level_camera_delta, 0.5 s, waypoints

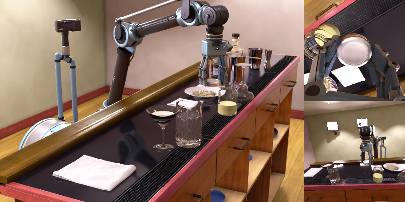R 239 418 1685, -1 100 0, -94 -1 -33, 67. Camera 576, 0 29 96, 100 1 0

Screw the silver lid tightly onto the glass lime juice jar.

R568501549501465500488
